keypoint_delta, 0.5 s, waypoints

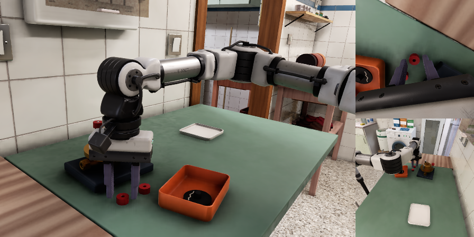R -93 299 484, 0 100 -1, -100 0 0, 36. Base. Camera 1183, 2 29 96, 100 -5 0

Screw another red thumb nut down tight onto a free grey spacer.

R501511499464499500536499501 B500500500
